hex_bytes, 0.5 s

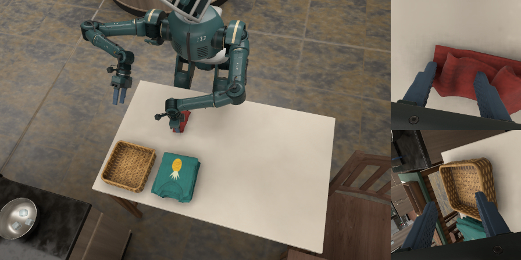R -460 1166 774, -28 64 -71, 22 77 60, 50. L -204 1385 750, 1 100 4, 8 -4 100, 50. Base. Camera 1407, -7 88 46, 100 8 0

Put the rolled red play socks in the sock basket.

8008008008008008008B07FC80586881F8078018B7800800800
